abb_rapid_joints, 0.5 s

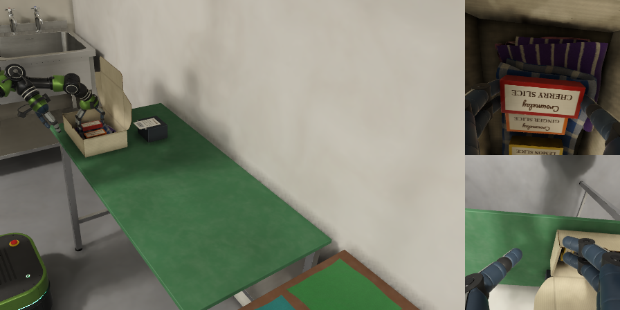R joints -24 -27 138 -49 -99 -81, 357 -210 223, 37 0 -93, -16 99 -7, 52, tips 0 -35 146, 12 34 146, -12 34 146. L joints -21 15 72 -17 -51 -152, 594 46 57, 0 0 -100, 100 -1 0, 94, tips 0 55 145, 12 -56 147, -12 -57 147. Torso joints 795. Base. Camera -20 -1814 1071, 54 66 -52, 80 -59 9
T_ROB_R: MoveAbsJ [-24.3,-26.6,138.4,-48.5,-99.4,-81.1], vmax, fine, tool0;
T_ROB_R: g_MoveTo 51.7;
T_ROB_R: Set_thumb [0.0,-35.1,145.6];
T_ROB_R: Set_index [11.5,33.8,146.4];
T_ROB_R: Set_middle [-11.5,33.7,146.4];
T_ROB_L: MoveAbsJ [-21.5,15.2,72.2,-17.4,-50.6,-152.4], vmax, fine, tool0;
T_ROB_L: g_MoveTo 94.1;
T_ROB_L: Set_thumb [0.0,54.6,145.2];
T_ROB_L: Set_index [11.5,-56.5,146.6];
T_ROB_L: Set_middle [-11.5,-56.6,146.9];
Set_torso [794.8];
Set_base [0.0,0.0,0.0];

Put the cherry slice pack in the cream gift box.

T_ROB_R: Set_thumb [0.0,-35.5,145.5];
T_ROB_R: Set_index [11.5,34.5,146.3];
T_ROB_L: MoveAbsJ [-21.3,15.4,70.4,-17.6,-49.0,-152.0], vmax, fine, tool0;
T_ROB_L: g_MoveTo 79.7;
T_ROB_L: Set_thumb [0.0,41.5,146.1];
T_ROB_L: Set_index [11.5,-42.6,147.6];
T_ROB_L: Set_middle [-11.5,-43.7,147.8];
Set_base [0.0,0.2,0.0];
